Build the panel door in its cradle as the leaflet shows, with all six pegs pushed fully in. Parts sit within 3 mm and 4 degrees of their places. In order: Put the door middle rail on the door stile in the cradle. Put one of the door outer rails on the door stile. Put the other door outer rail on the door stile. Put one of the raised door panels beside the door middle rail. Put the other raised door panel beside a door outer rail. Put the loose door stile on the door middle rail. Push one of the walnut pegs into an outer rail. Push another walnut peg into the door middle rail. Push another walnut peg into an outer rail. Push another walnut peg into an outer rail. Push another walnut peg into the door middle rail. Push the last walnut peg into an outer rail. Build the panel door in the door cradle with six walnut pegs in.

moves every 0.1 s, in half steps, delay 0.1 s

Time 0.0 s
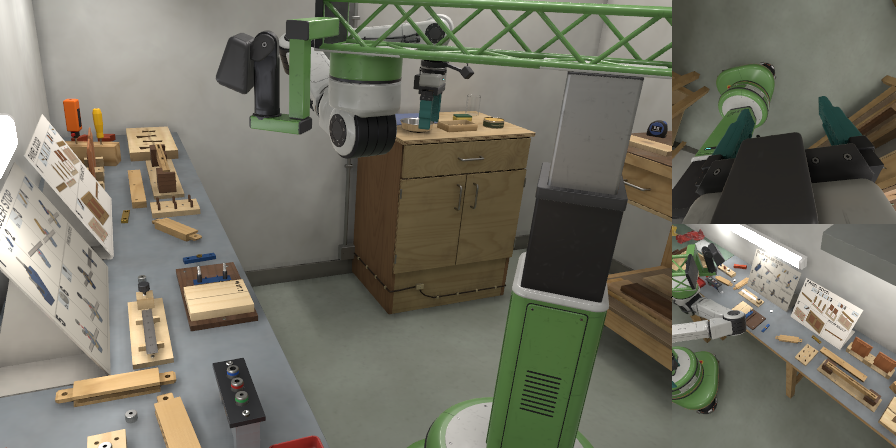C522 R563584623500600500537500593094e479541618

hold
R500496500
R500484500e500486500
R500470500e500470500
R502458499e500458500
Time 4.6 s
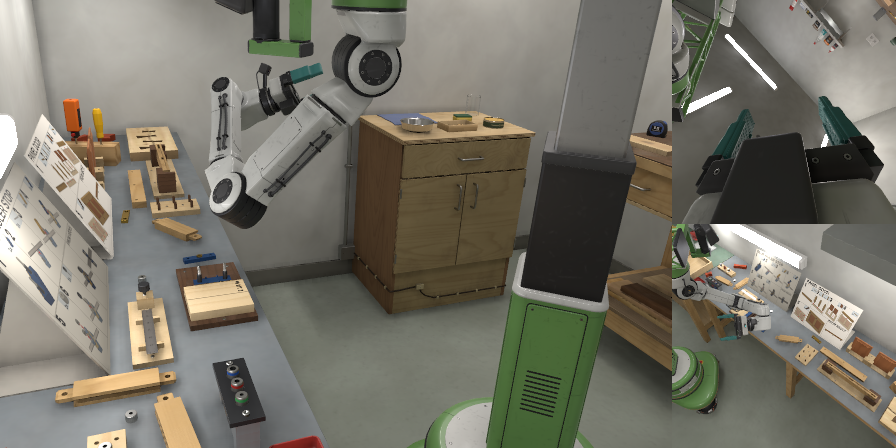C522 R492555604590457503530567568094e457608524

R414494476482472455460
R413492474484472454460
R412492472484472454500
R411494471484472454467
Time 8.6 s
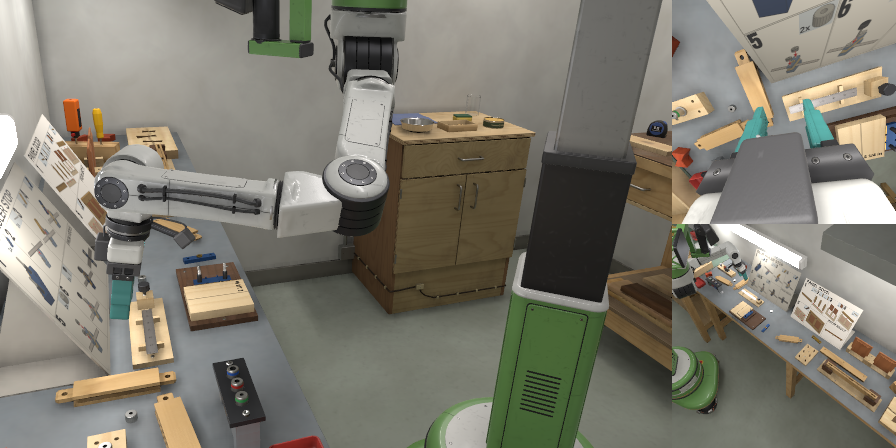C522 R417628452492600499475499597052e505571450

R534536445511488458500
R527556458510492467500e452494508
R515558478504496482500
R506544490499498494500
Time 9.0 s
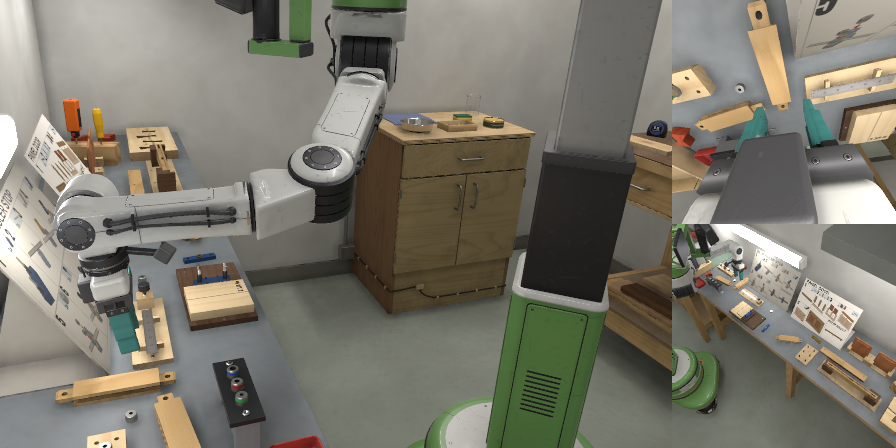C522 R423637443516599506468499595052e495569451

R502526499
hold
R500500500500500500500
R500498500
hold
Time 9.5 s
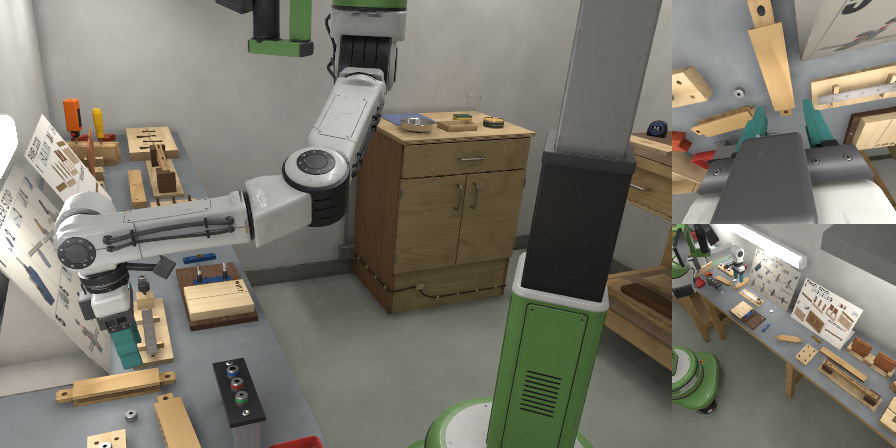C522 R423641443516598506468500595052e494571452

hold
R504516498
R507536496
R507552496500498500500
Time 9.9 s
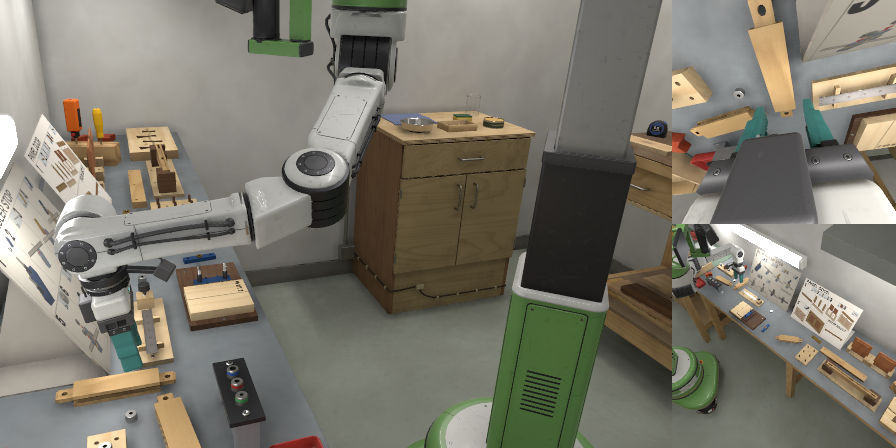C522 R423644443516598506468500595052e494572453

R504556498
R500550500
R498536501
R500518500
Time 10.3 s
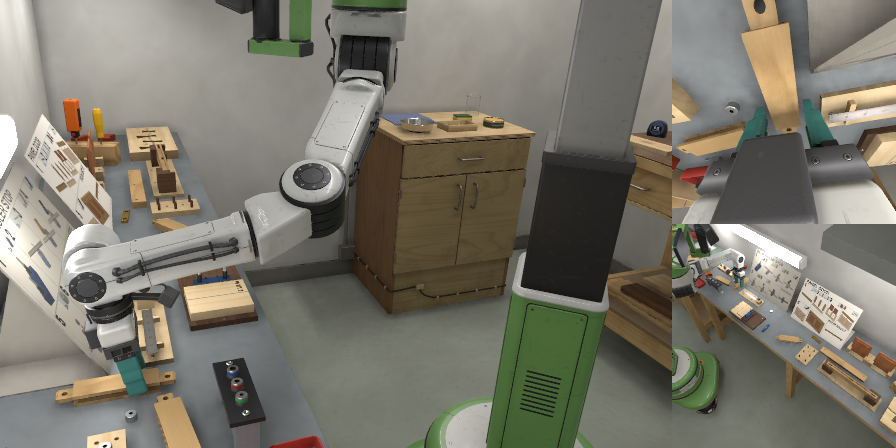C522 R424654442517598506467500594052e493577456

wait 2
R500498500500500500460
R500498500500500500460
R500498500500500500460
hold
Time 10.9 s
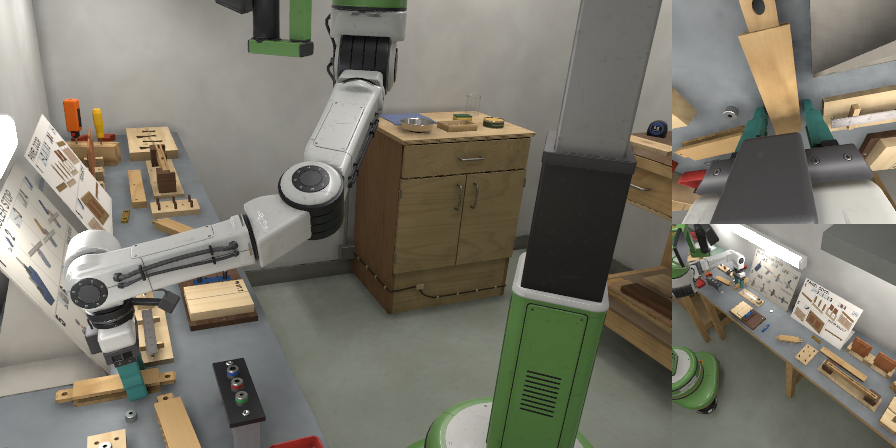C522 R424655442516598506467500594052e493577456

R500500500500500500460
R501500502500500500460
hold
hold
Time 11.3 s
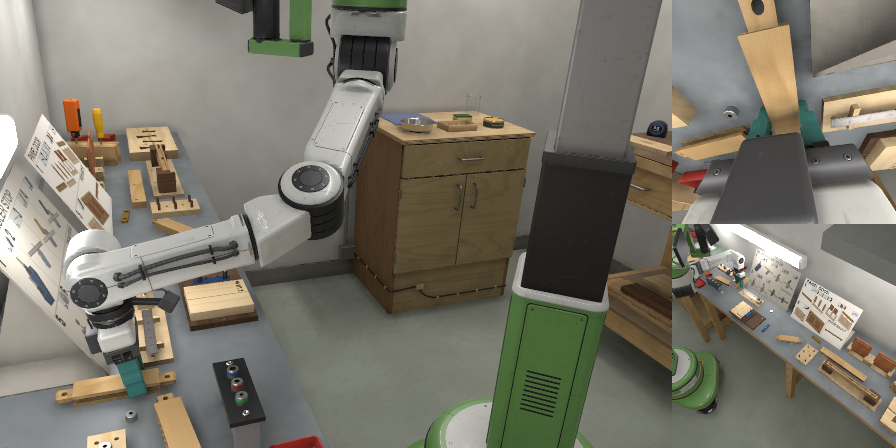C522 R424655443516598506467500594039e493577456

R500500500
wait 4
R498484496
R497468495e501480490
R504448498499500503500e518474483
R513434502499500507500e539476479
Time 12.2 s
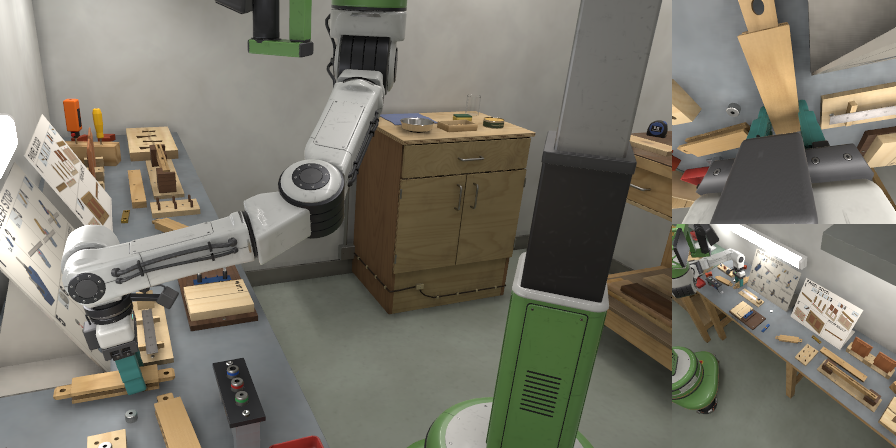C522 R423651442516599506467500594039e494574454

R527426513501500511500e564482479
R540426519502500512500e577486483
R543436525500500513500e577490488
R539446522501500511500
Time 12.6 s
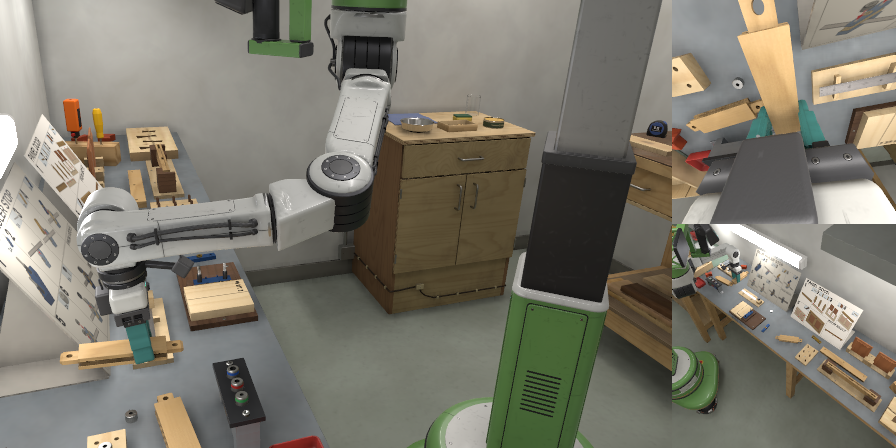C522 R430636445508600506467497594039e509571450

R530460518502500508500
R519472510501498506500
R510486506
hold
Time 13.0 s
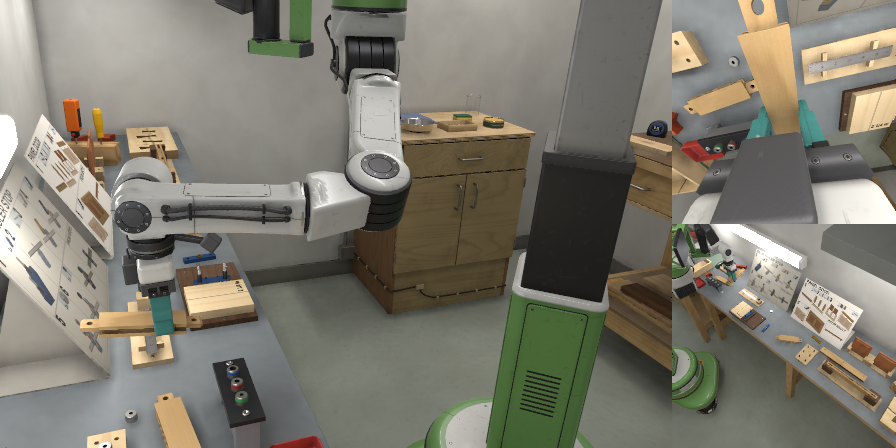C522 R435628448502600506467495594039e517571450

hold
hold
B501498500
B503494500
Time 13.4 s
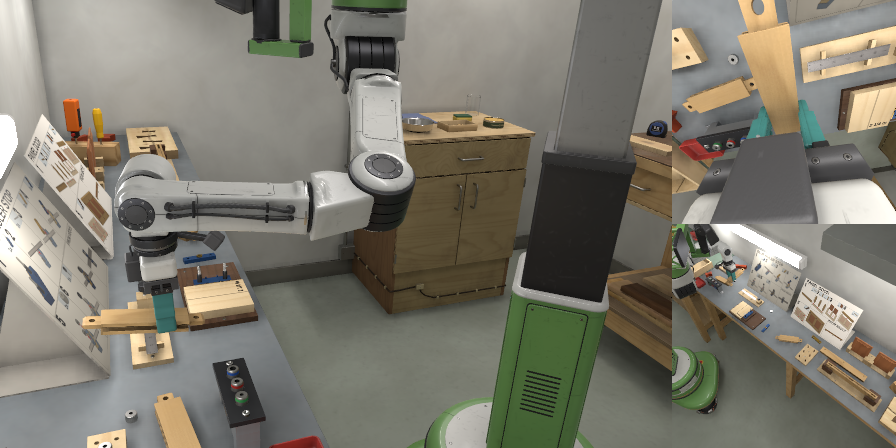C522 R436628448502600506467495594039e517571450

B505488500
B508481500
B512474500
B515468500
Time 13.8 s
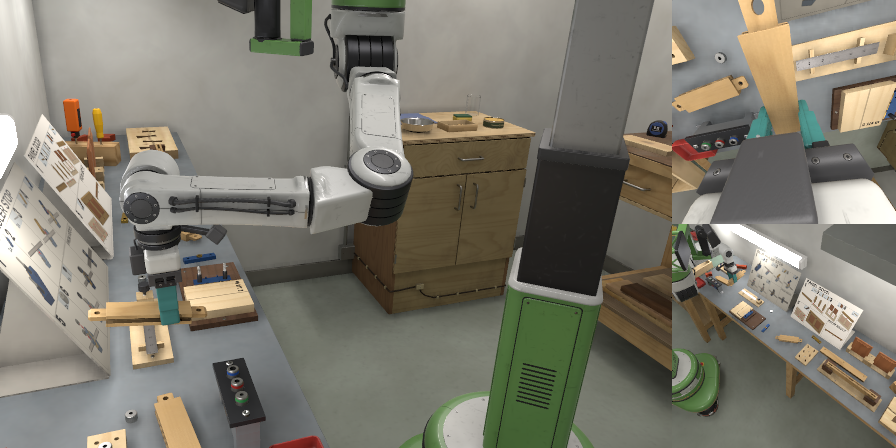C522 R435628455502600506467495594039e517571455

B517463500
B519458500
B522452500
B524448500
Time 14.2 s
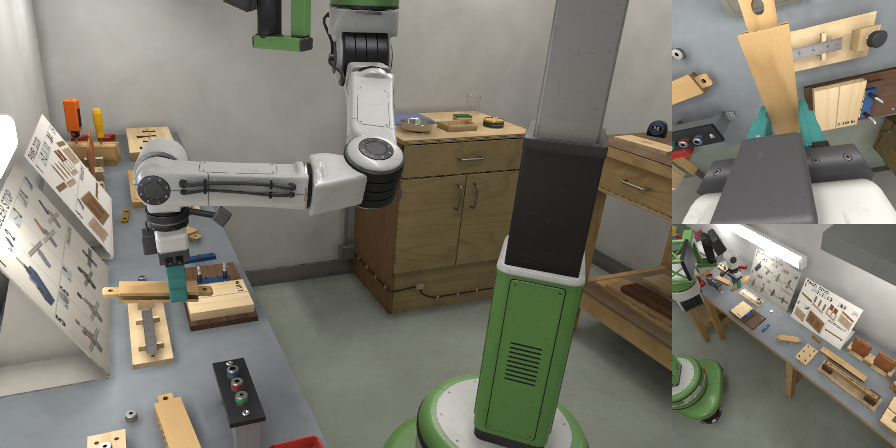C522 R434628478502600506467495594039e515571479

B525444500
B527441500
B528439500
B529437500
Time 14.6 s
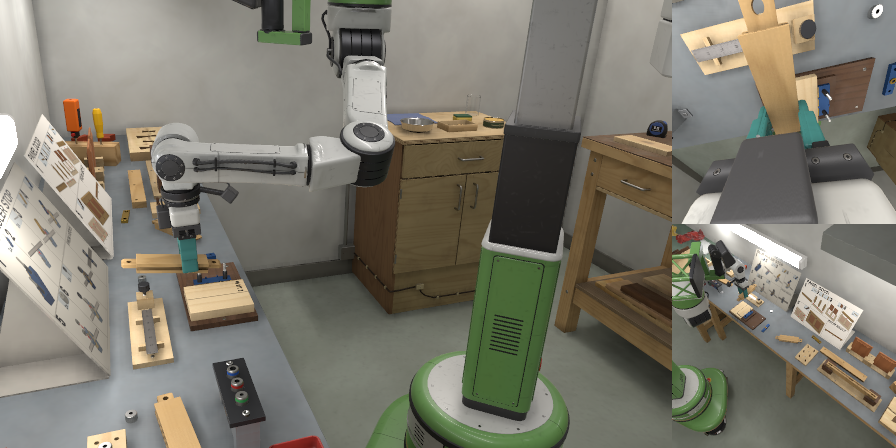C522 R433628502502600506467495594039e514571500

B529436500
B529435500
B529436500
B529438500
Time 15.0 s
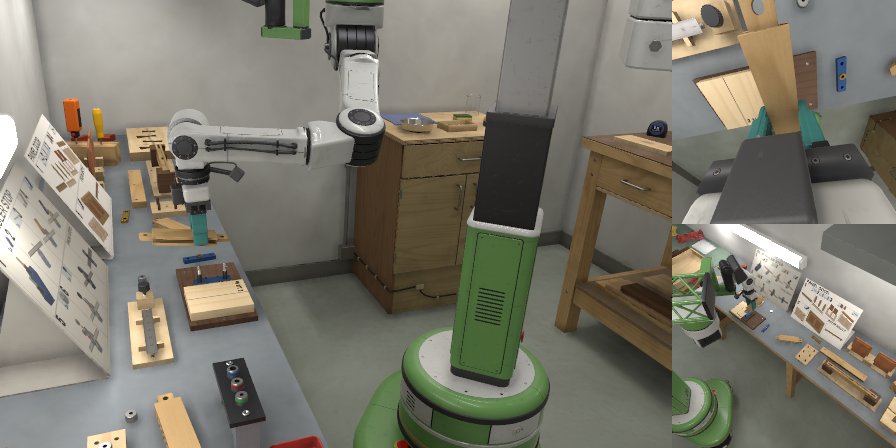C522 R431628537502600506467495594039e513571539

B528439500
B526442500
B525445500
B524449500
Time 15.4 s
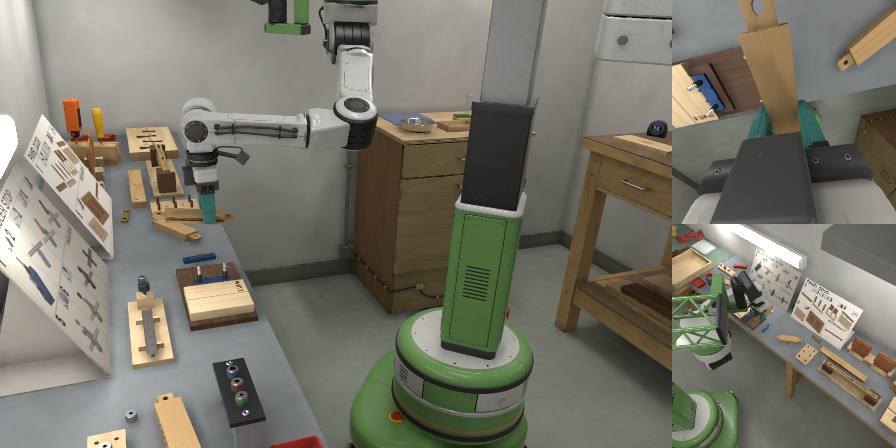C522 R430628566502600506467495594039e511571567

B521453500
B519458500
B517464500
B514470500
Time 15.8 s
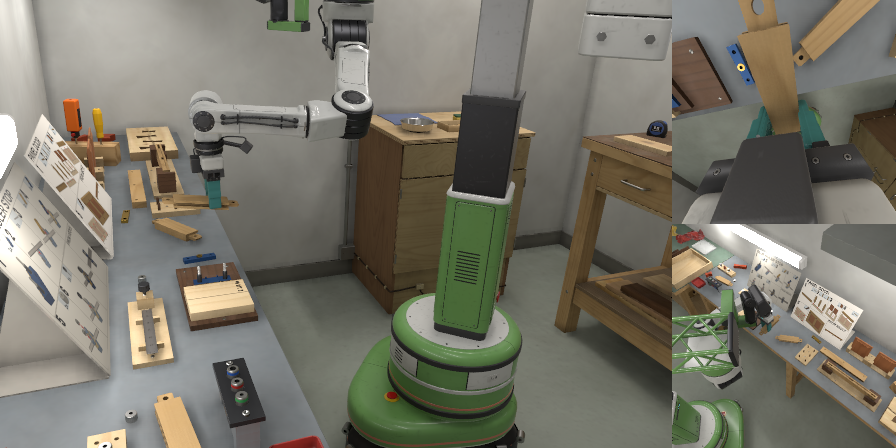C522 R429628586502600506467495594039e510571588

B511476500
B508482500
B505489500
hold
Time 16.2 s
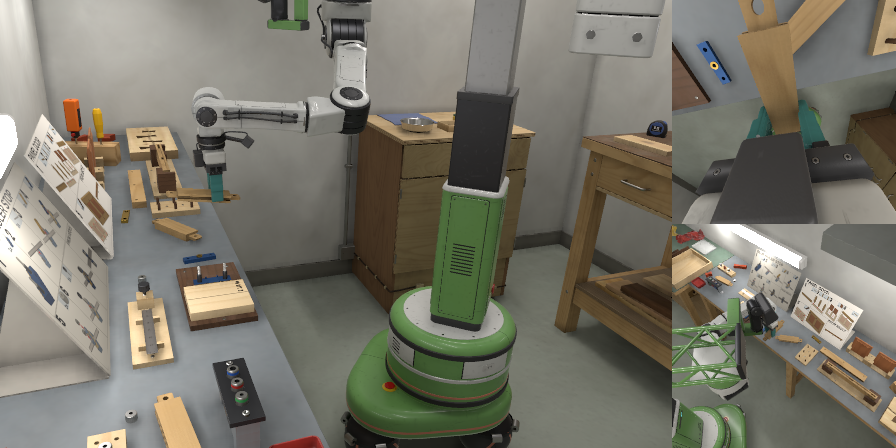C522 R428628595502600506467495594039e510571596

hold
hold
hold
hold
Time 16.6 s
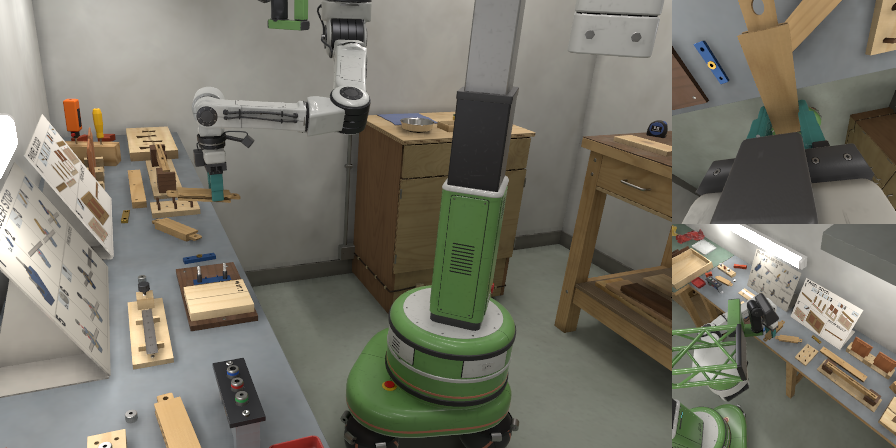C522 R428628595502600506467495594039e510571597

hold
R490496519498500505500
R478492539499500512500
R465490562497500520500
R456488578495500525500
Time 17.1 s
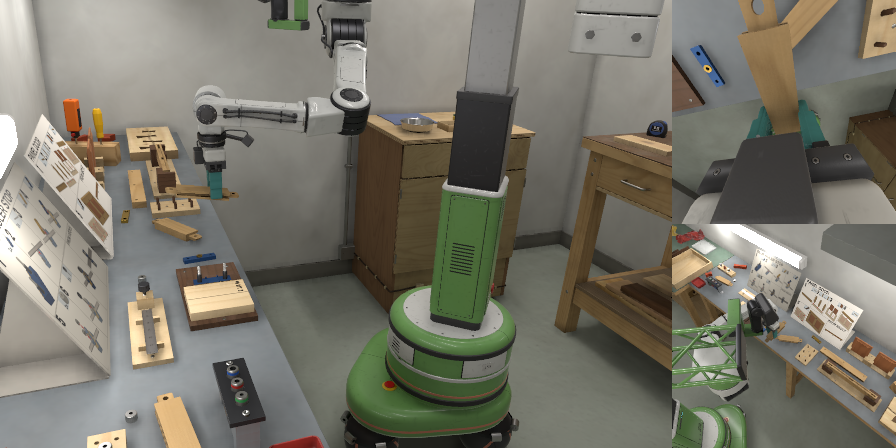C522 R425627601497600505467494594039e510573598

R447488592495502528500
R445486596494500531500e490530515
R443486597492500532500e484530516
R443486597490500533500e476532518
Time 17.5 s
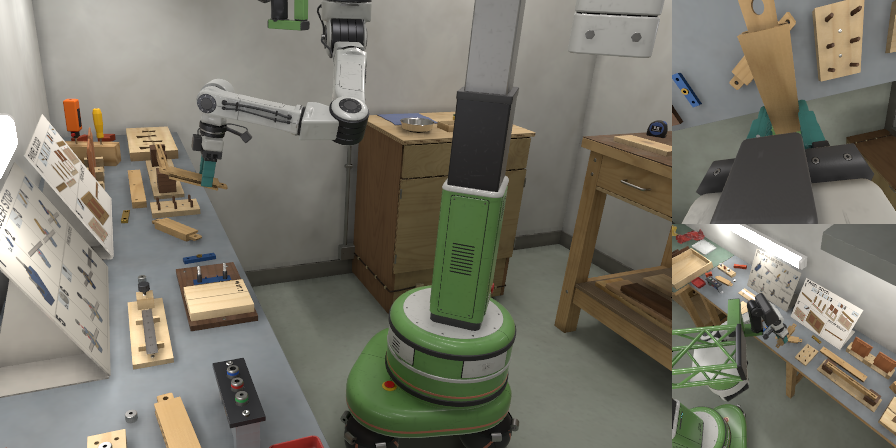C522 R414625620476597501469491595039e508580601

R441488598490500533500e468536522
R441488598490498533500e460536524
R443488597489498533500
R442488595489498533500
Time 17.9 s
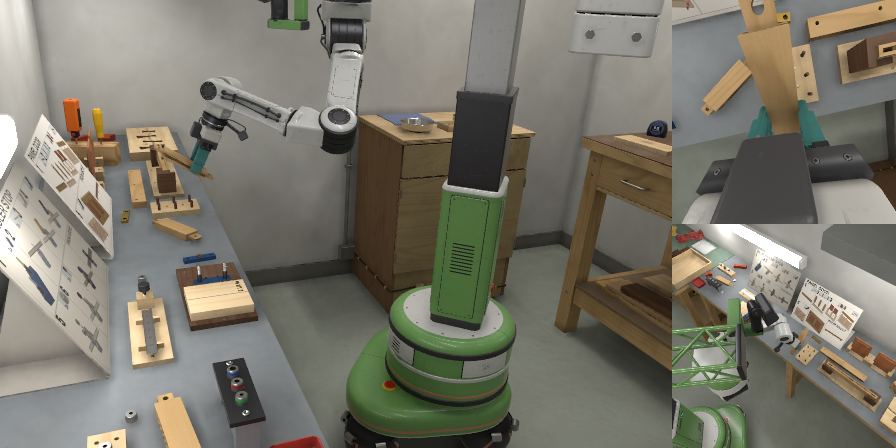C522 R404623638457590495470491595039e502586605

R442488595488498532500
R442490595486498533500
R443488597486498533500e433538548
R443488597486496533500e429536554
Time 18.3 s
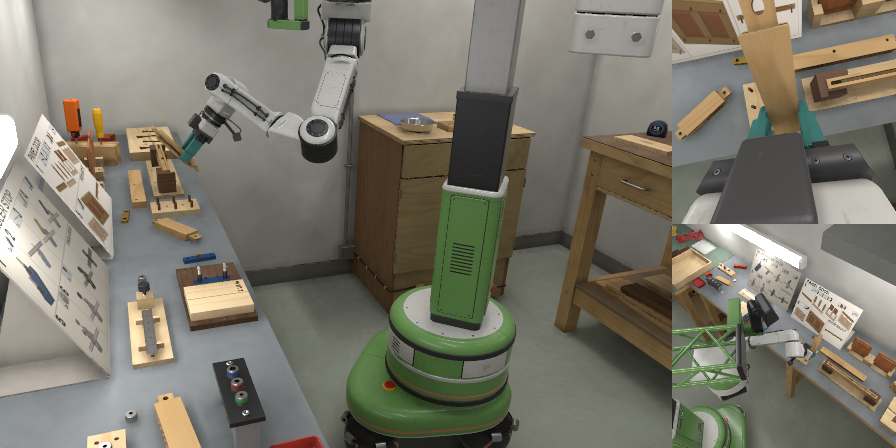C522 R390620661435574486471493595039e486596615

R442488595484496534500e429534561
R442488595484496534500e431534567
R444490594484496534500e433530573
R445490596484496534500e434526576
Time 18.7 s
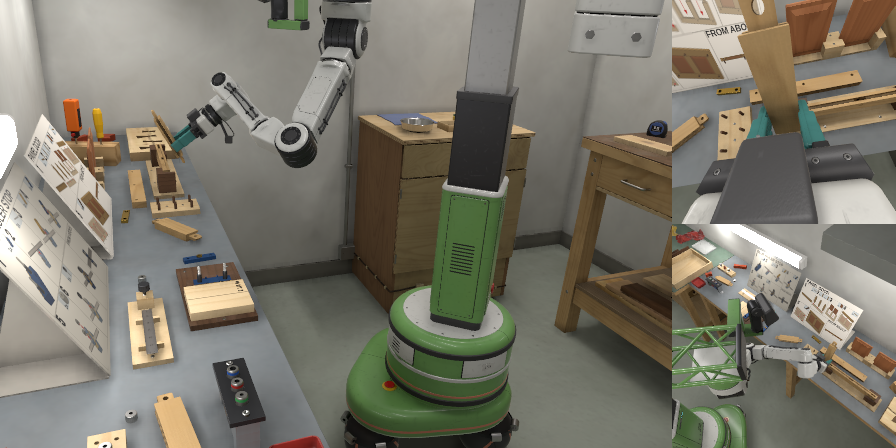C522 R379618679421557478469495595039e475601626

R445490596482496535500e436520583
R446492593481496533500e437516584
R449496587483496532500e444510582
R455504577486498528500e454506575
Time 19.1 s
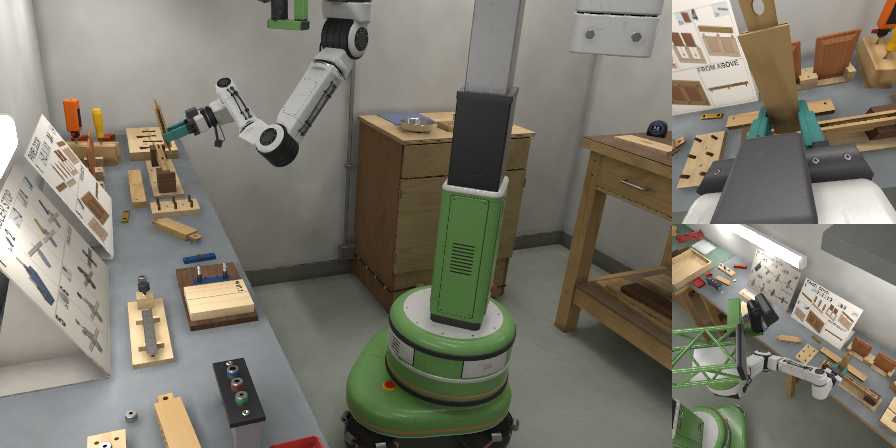C522 R367616702410531469467498594039e459607647

R468514554490498519500
R482522530494498510500
R492518511
R499508503498500501500
